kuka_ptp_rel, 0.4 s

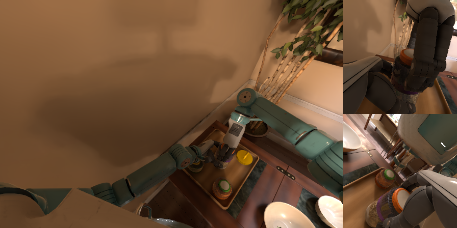R joints 68 11 -74 52 97 -104 -121, 435 -101 112, -1 1 -100, -95 32 1, 67, tips 15 6 124, 21 88 126, 4 88 125. L joints 13 4 -40 87 21 -33 52, 435 -94 50, 0 -79 -62, -100 0 0, 61, tips 15 -9 124, 21 -85 125, 4 -85 125. Torso joints 474. Base. Camera 101 25 622, 65 22 -73, 31 -95 0

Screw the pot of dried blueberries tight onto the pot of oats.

R: PTP_REL {A1 -3.03, A2 5.42, A3 4.13, A4 7.34, A5 1.15, A6 6.59, A7 14.50}
R: GRIP(46.3)
R: SET_thumb({thumb_x 1.8, thumb_y 22.5, thumb_z -3.4})
R: SET_index({index_x -0.4, index_y -11.7, index_z -1.0})
R: SET_middle({middle_x 0.0, middle_y -3.6, middle_z -0.8})
L: GRIP(45.8)
